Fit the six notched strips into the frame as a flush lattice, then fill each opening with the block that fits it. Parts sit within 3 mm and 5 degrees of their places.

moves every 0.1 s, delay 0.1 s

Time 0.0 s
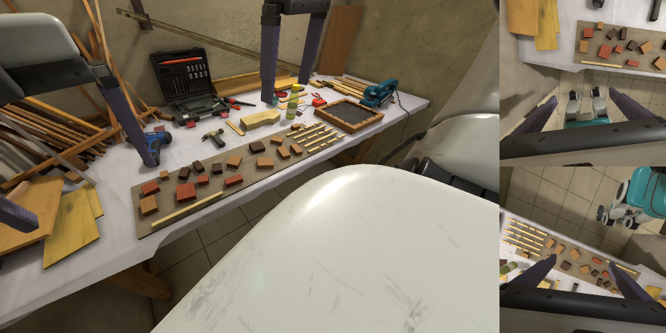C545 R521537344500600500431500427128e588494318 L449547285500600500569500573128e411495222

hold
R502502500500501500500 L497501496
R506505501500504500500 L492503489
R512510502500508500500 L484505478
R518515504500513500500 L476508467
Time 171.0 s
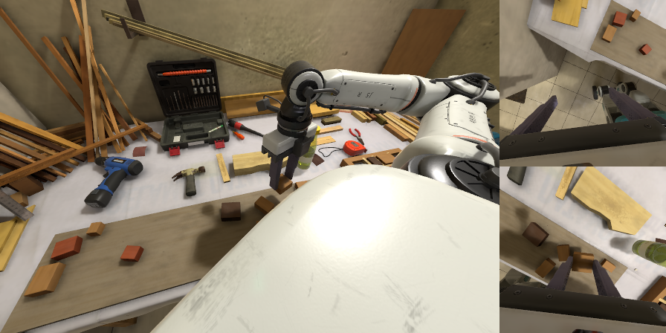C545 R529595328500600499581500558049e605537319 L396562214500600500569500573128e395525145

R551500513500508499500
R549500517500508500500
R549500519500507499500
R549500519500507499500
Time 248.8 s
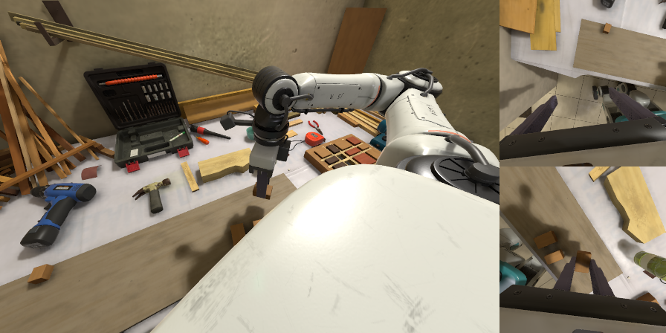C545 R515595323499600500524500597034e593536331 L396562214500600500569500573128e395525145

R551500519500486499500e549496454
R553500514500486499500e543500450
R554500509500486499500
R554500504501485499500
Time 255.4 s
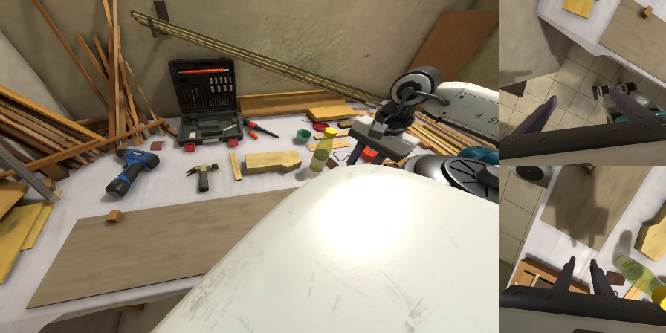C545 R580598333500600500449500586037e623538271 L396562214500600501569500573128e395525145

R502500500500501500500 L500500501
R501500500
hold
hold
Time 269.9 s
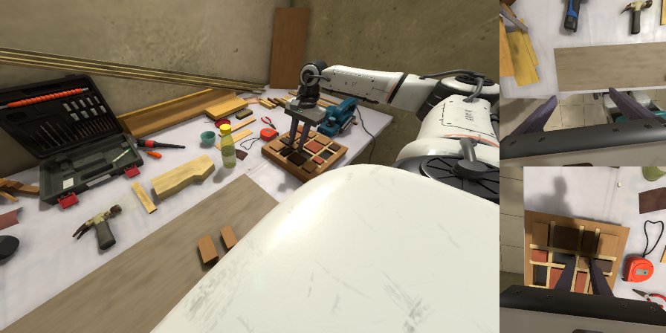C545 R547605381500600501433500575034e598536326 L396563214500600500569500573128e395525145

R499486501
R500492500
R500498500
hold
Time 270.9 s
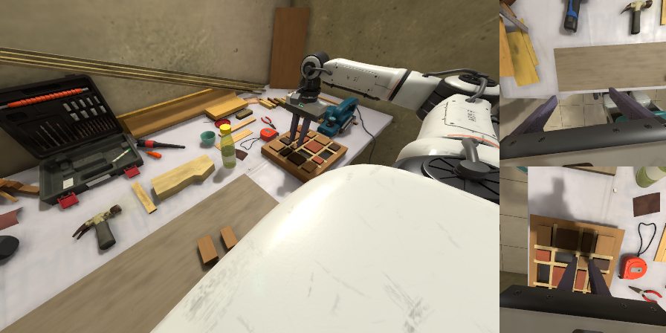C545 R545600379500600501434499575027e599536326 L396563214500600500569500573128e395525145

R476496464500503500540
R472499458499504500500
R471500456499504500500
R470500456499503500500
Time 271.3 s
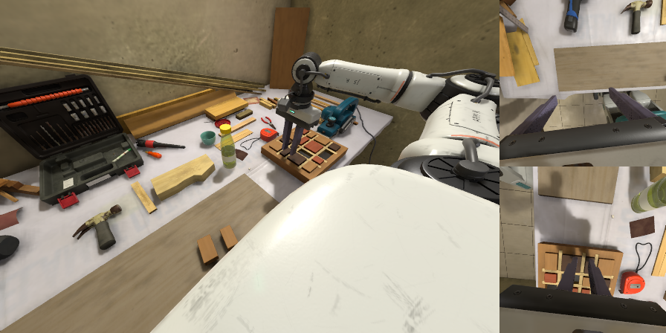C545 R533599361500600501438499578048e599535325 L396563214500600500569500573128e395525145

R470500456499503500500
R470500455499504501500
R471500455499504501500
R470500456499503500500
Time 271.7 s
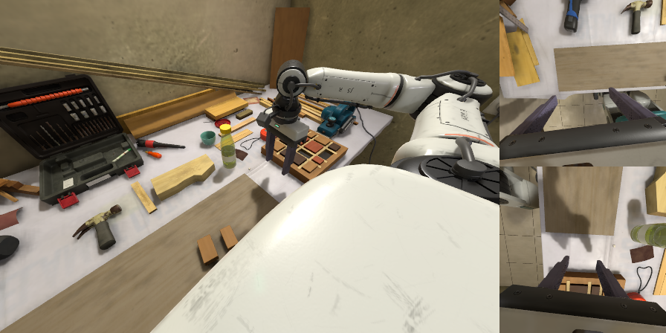C545 R520599342500600501442499582067e594537330 L396563214500600500569500573128e395525145

R470500456499503500500
R470500456499504500500e468504521 Le500500501
R470500456499504500500
R470500456499504501500
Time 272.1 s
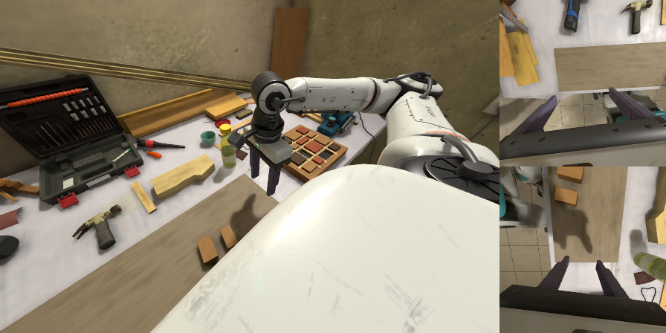C545 R507599323501600501446500584067e579539340 L396562214500600500569500573128e395525145

R470501456499504501500
R471500456499503500500
R471500456499503500500
R473501459499504501500
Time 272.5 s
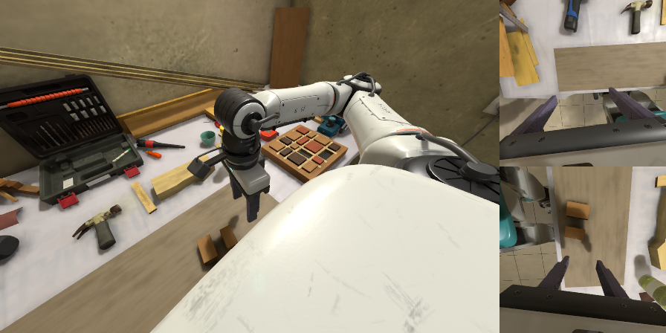C545 R494599303501600500451500587067e554542347 L396562214500600500569500573128e395525145

R477503465500503501500e450501502
R485506478500502500500
R493509490499501500500
R498507497
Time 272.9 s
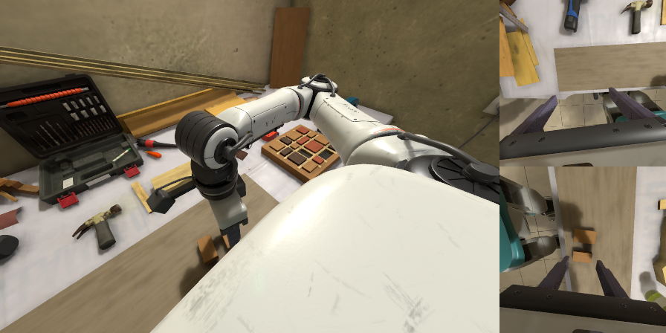C545 R487601293501600500454500589067e538543347 L396562214500600500569500573128e395525145

hold
hold
hold
R500509500500498500500
R501518500500497500500
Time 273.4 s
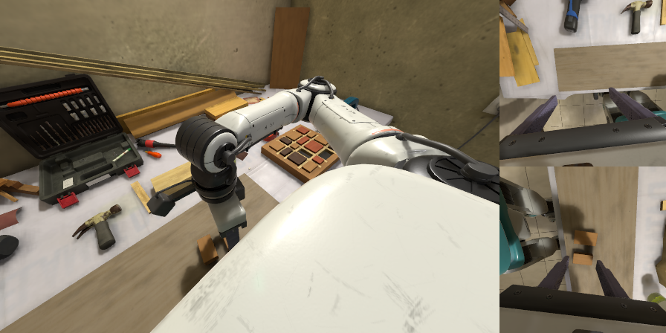C545 R487602293500600500453500588067e539544347 L396562214500600500569500573128e395525145

R501518500
R500513500
R500507500
hold
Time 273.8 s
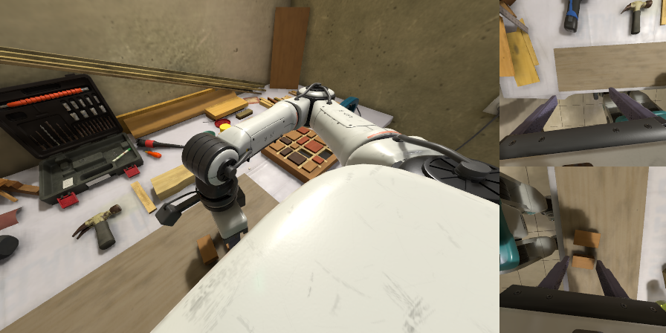C545 R487609293500600500451500587067e539548346 L396562214500600500569500573128e395525145

hold
R500500500500500500460
R499500500500500500460
R499500500500500500460
R500500500
hold
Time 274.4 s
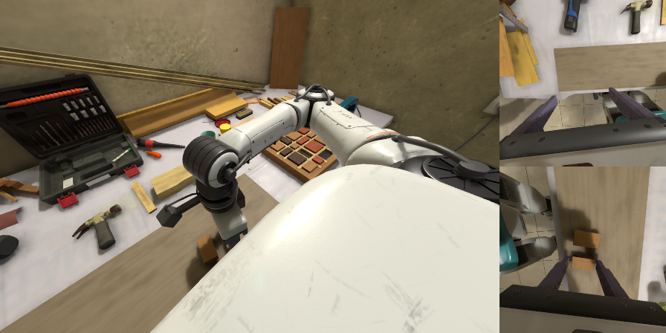C545 R487609293500600500451500587054e539548346 L396562214500600500569500573128e395525145

R500500500500500500460
R500500500500500500490
R500500500500500500490
R500500500500500500490
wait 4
R500491500
R501482502
R507473509500499500500
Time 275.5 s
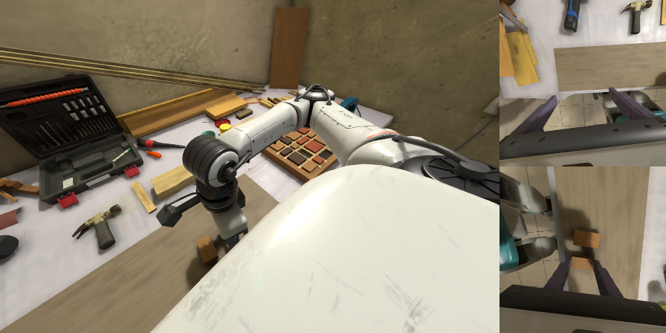C545 R487607293500600500451500587054e539546347 L396562214500600500569500573128e395525145

R514470518
R521477529500498500500
R525487538500497500500
R529493541500497499500
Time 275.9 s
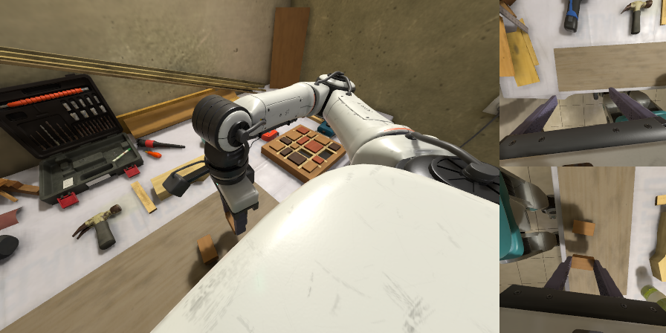C545 R494596303499600500449500586054e558540346 L396562214500600500569500573128e395525145

R533497539501497499500
R536499536501497500500
R538500535501497500500
R536500536501497499500
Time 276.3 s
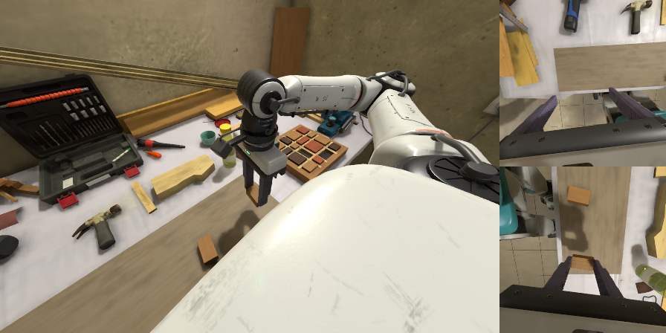C545 R509595319499600500445500584054e584538337 L396562214500600500569500573128e395525145

R534500538500497499500
R533500539500497499500
R533500539501497500500
R533500539501497500500
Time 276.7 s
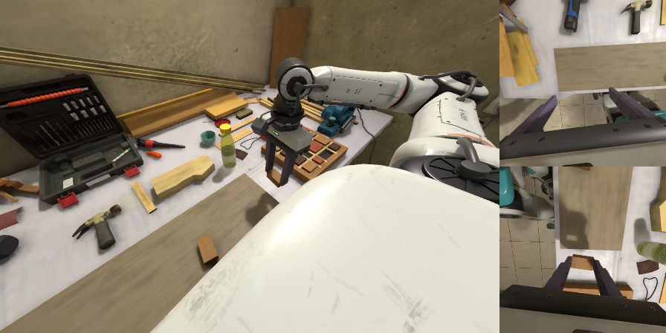C545 R524595336500600499442501581054e600535325 L396562214500600500569500573128e395525145

R533500539501497499500
R533500539501497499500
R533500539501497500500e509501490
R533500539500497500500
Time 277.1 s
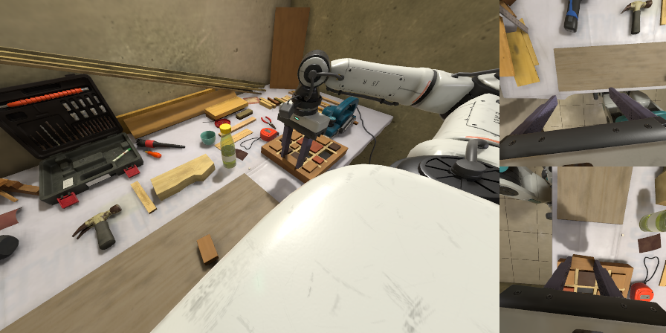C545 R539595353500600499438500579054e606534318 L396562214500600500569500573128e395525145

R532501538501497500500
R530504534501497499500
R524506529501497499500
R514510518
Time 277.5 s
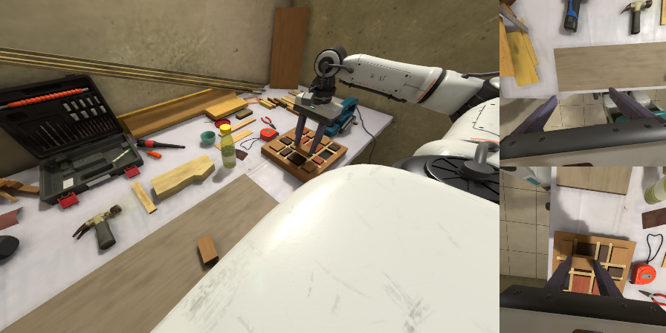C545 R552596368500600499435500576054e607534317 L396563214500600500569500573128e395525145

R505512506
R500508500
hold
hold
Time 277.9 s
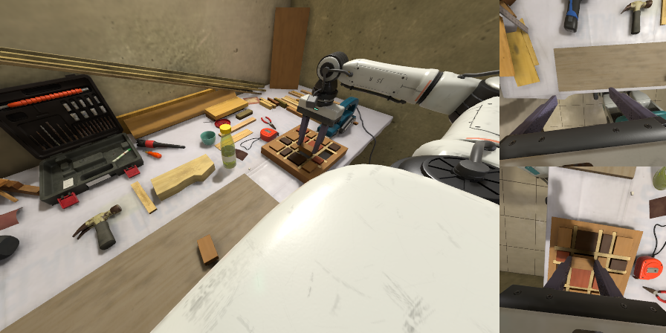C545 R555600371500600500434500575054e607533317 L396563214500600500569500573128e395525145

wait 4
R500501501
R499502502500501501500
R499504501
R500506500
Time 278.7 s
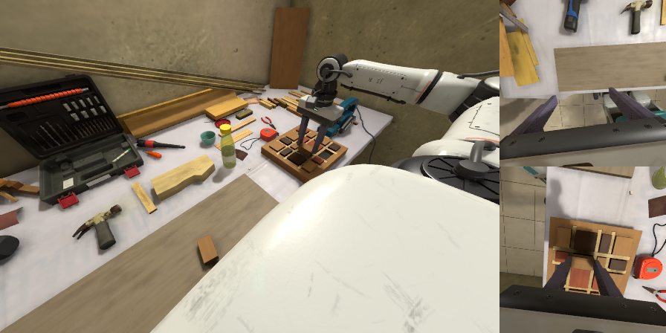C545 R554601372499600500435499576054e607534317 L396563214500600500569500573128e395525145

R500506500
R500506500
R500507500
R500508500
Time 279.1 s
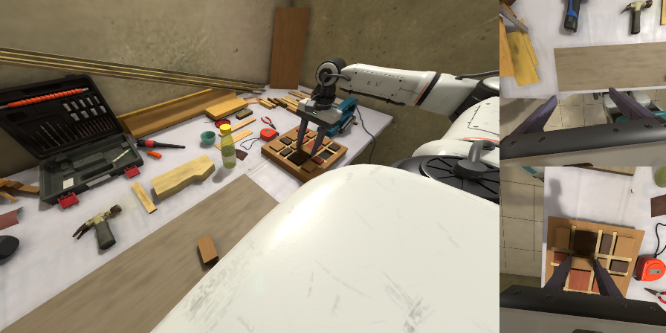C545 R554604372499600500435500576054e607533317 L396563214500600500569500573128e395525145

R500507500
R500506500
hold
hold
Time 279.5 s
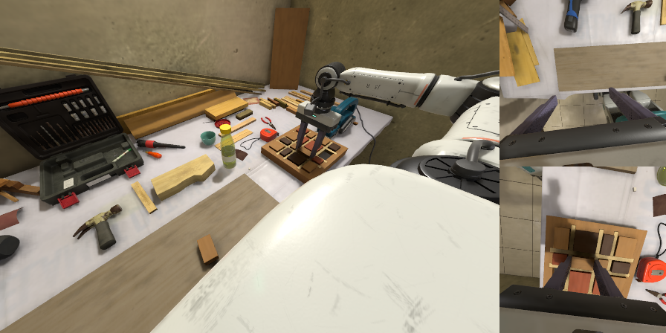C545 R554605372498600501435498576054e607533317 L396563214500600501569500573128e395525145

hold
R500504500499500499510
R500504500499500499503
R500500500
R500491500
R500487500
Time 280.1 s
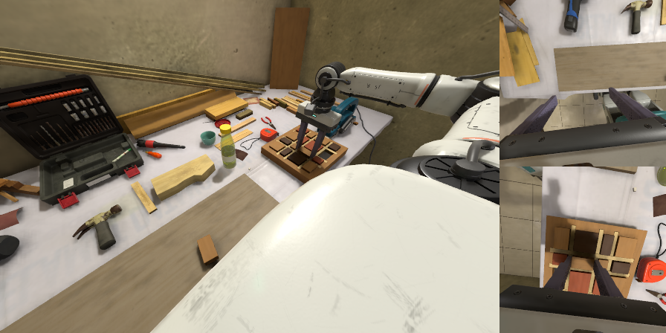C545 R554603372499600501435499576063e607533317 L396563214500600500569500573128e395525145

hold
R500498500
hold
hold
hold
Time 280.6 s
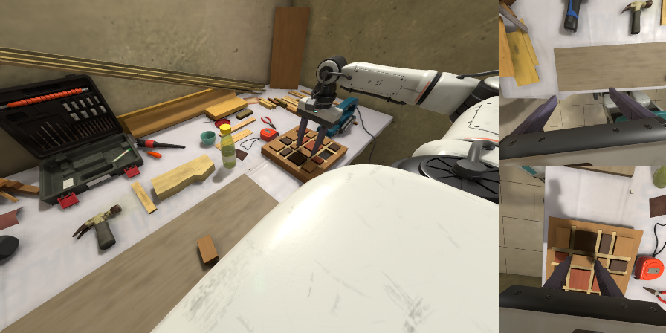C545 R554602372499600500435499576057e607533317 L396563214500600500569500573128e395525145

hold
R496496495500498500500
R490492489500495500500
R480492478500490500500
R471496468500486500490
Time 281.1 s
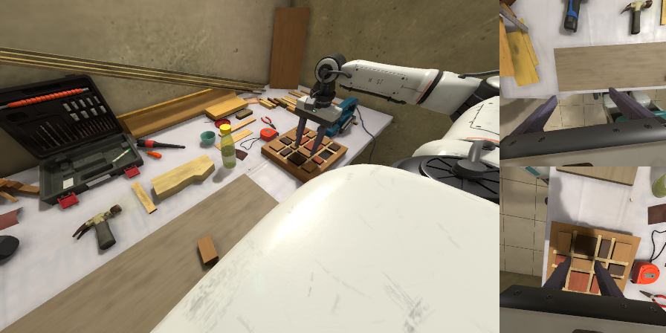C545 R550599367499600500429499570057e607533317 L396563214500600500569500573128e395525145

R466499463500484499500
R464500462500483500500e493506510
R463500461499482500500
R464500461499482500500
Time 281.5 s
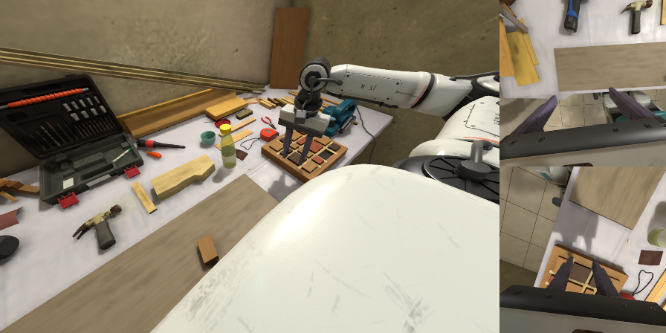C545 R534599350500600501413500550047e603535321 L396563214500600500569500573128e395525145

R464500461499483500500
R464500461499483501500
R464500461499483501500
R465500461499483500500
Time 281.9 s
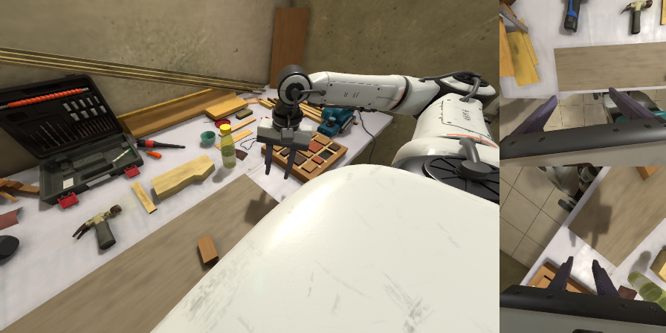C545 R518599333500600500403500525047e593537331 L396563214500600500569500573128e395525145

R464500461499483500500
R464500461500482500500e452506527
R464500461500482500500e448504525
R464500461499483500500
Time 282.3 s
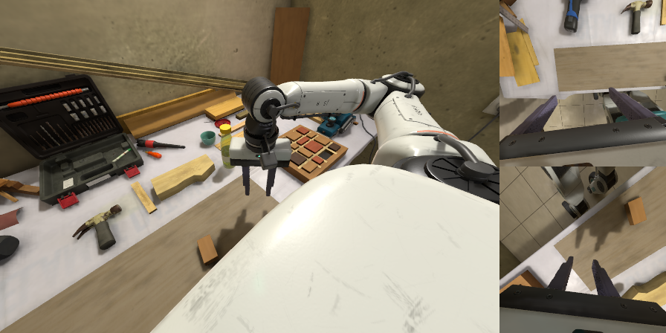C545 R502599316500600501400500499047e572540343 L396562214500600500569500573128e395525145

R464500461499483500500
R464500461499483501500
R464500461499483501500
R465500462500483500500
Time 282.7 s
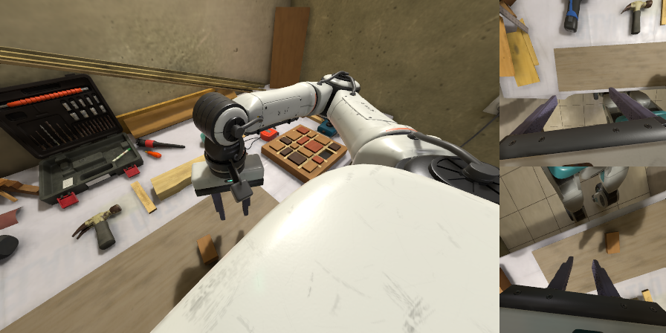C545 R487598299500600500404500473047e543542347 L396562214500600500569500573128e395525145

R467501464500484500500
R472503469499486501500
R482507481499491501500
R492510492
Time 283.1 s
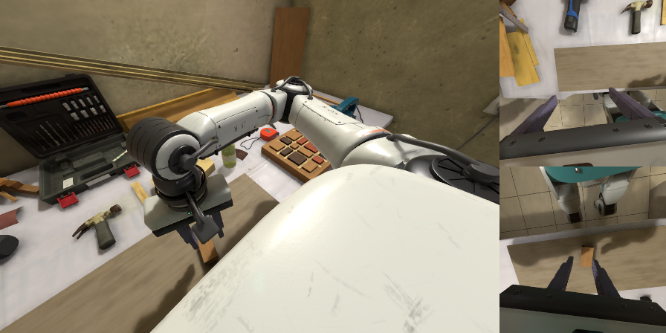C545 R475600286501600500411501454047e522543344 L396562214500600500569500573128e395525145

R498507498500499501500
R500502499
hold
hold
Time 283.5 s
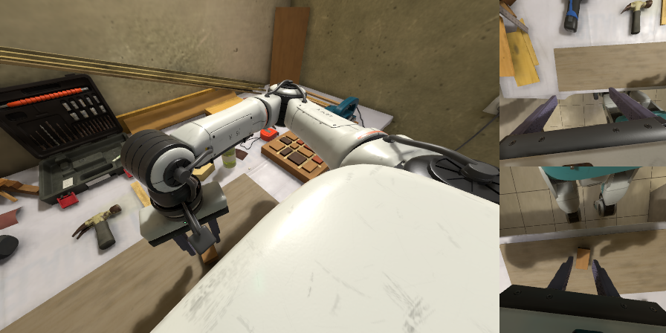C545 R474602286500600500411500453047e521544343 L396562214500600500569500573128e395525145

R500509500499498500500
R500518500500496500500
R500518500
R500512500
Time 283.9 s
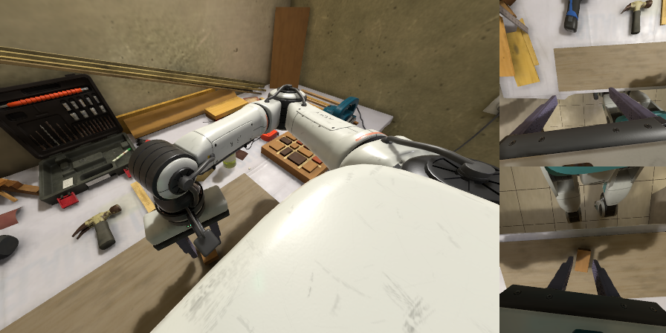C545 R474607286500600500413500450047e522548343 L396562214500600500569500573128e395525145

R500507500
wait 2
R500500500500500500460
R500500500500500500460
R500500500500500500460
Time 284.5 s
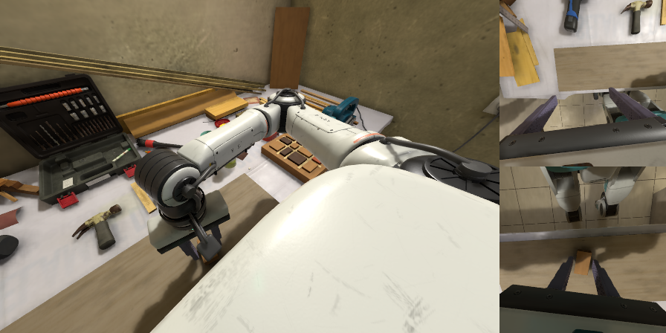C545 R474609286500600500413500450047e522549343 L396562214500600500569500573128e395525145

hold
R500500500500500500460
R500500500500500500490
R500500500500500500490
R500500500500500500490
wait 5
R500491500
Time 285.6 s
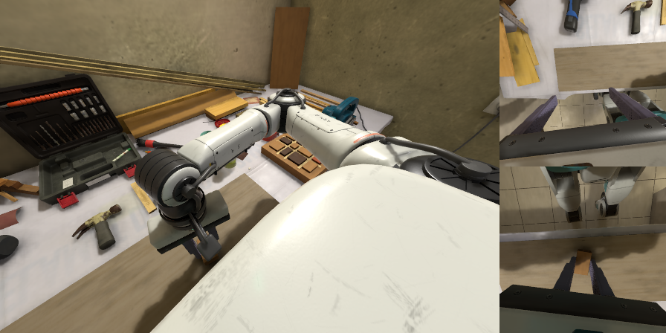C545 R474609286500600500413500450034e522549343 L396562214500600500569500573128e395525145

R501481502
R509472508500504500500
R519469516500508500500e527480510
R530476525499511500500e544484510
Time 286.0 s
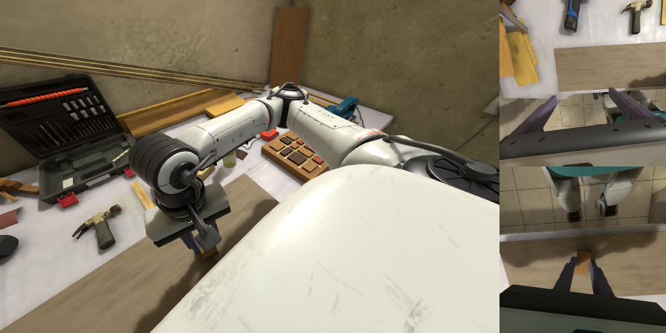C545 R477600288500600500411500454034e528542345 L396562214500600500569500573128e395525145

R537487532500514499500e558490509
R538495536500516499500
R536498537500516499500
R536500538500515499500
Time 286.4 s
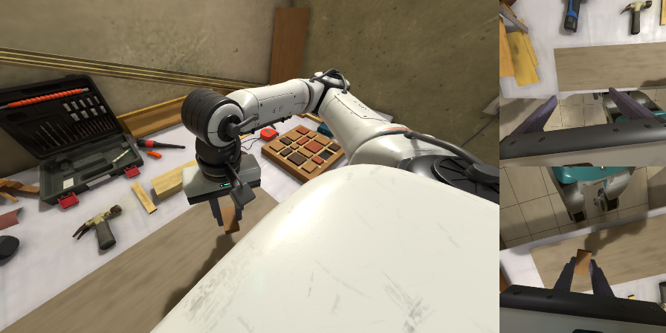C545 R492595302499600500403499474034e556540347 L396563214500600500569500573128e395526145

R536500539501515499500
R538500537501516499500
R540500534501516500500
R543500530501515500500
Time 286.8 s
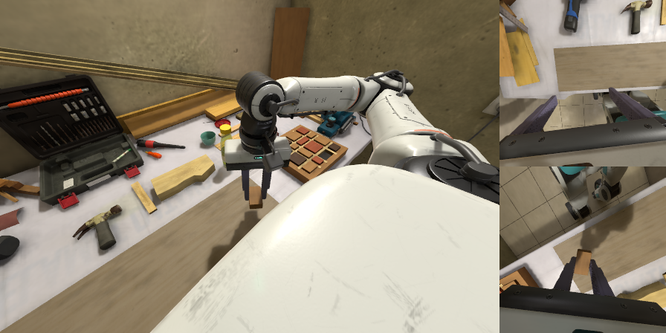C545 R509595318500600500400500498034e584538337 L396563214500600500569500573128e395526145

R545500527501515499500
R544500529500516499500
R541499533500516500500e536495464
R540500534500516499500
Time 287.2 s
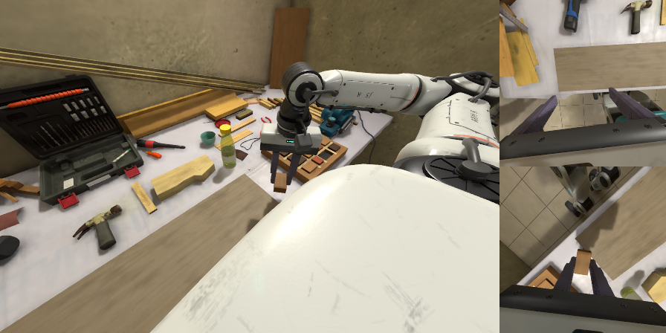C545 R528595331500600500402500521034e604534320 L396563214500600500569500573128e395526145

R540500534501516499500
R540500534501515499500
R540500534501515500500
R540500535500516500500e509499485
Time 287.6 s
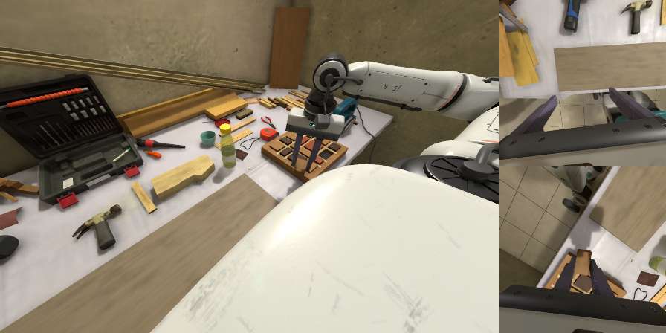C545 R546595346500600500410500544034e612532309 L396562214500600500569500573128e395525145

R540500535500516499500e506500490
R540500535501516499500e504500493
R540500534501515499500e503500495
R536502531501514499500
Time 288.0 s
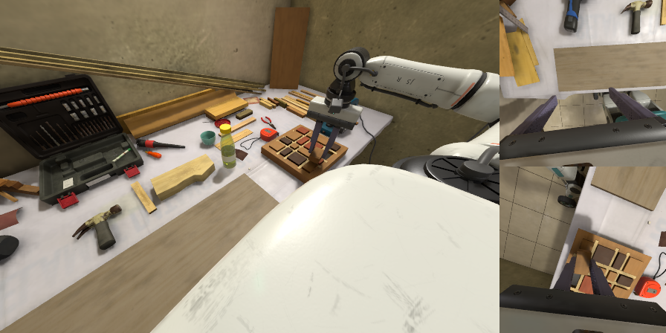C545 R563595361500600499423500564034e614532306 L396563214500600500569500573128e395525145

R530506526501512499500
R518510516501507499500
R507512506
R501508501500501500500
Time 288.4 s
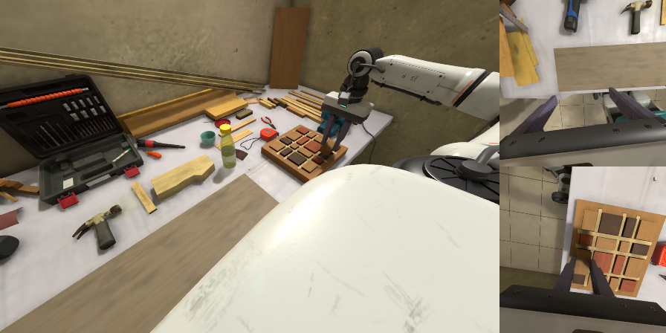C545 R574598370500600500433500575034e613531306 L396563214500600500569500573128e395525145

hold
R499500500500500500500
R499500500
hold
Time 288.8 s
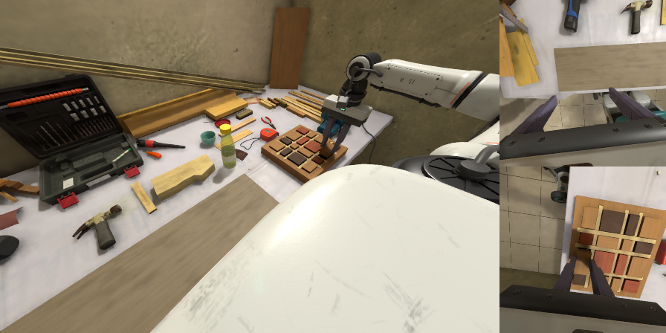C545 R574600371500600500434500575034e613531306 L396563214500600500569500573128e395525145

hold
hold
R500504499
R500508499
R500508500501500500500
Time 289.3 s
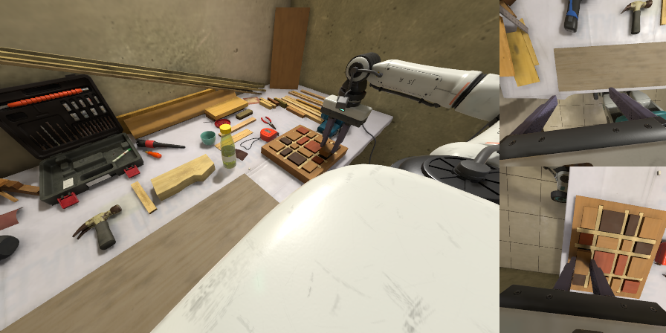C545 R574601370500600500434500575034e613531306 L396563214500600500569500573128e395525145

R500506500
R500505500
R500504499
R500504499
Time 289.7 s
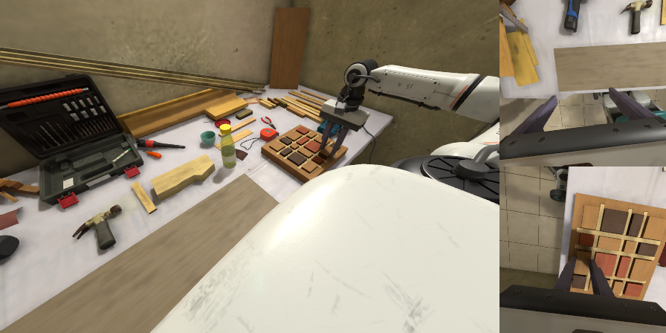C545 R574604370500600501434500575034e614531306 L396563214500600500569500573128e395525145

R500505500
R500505500
R500504500
R500503500
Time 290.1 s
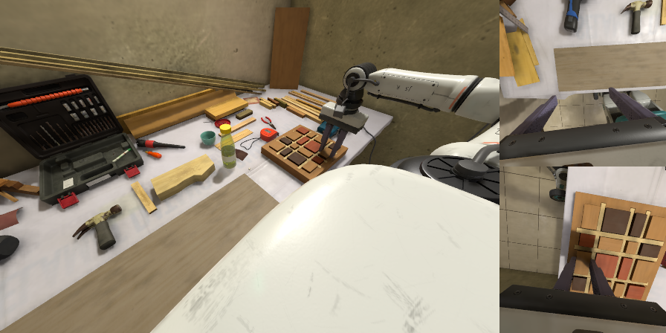C545 R574606370500600501434500575034e614531306 L396563214500600500569500573128e395525145

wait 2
R500500500500500500510
R500500500500500500503
R500496500
R500487500e501504499
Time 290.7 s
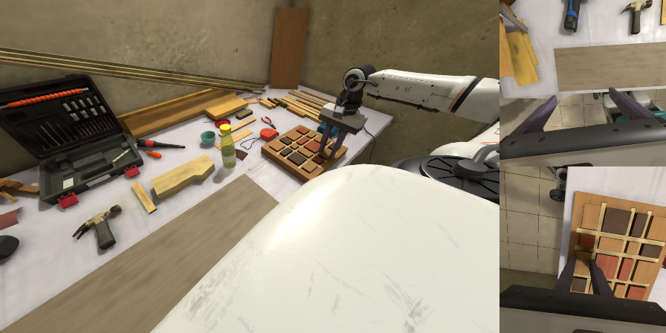C545 R574606370500600500434500575035e614531306 L396563214500600500569500573128e395525145

R499485501
hold
hold
hold
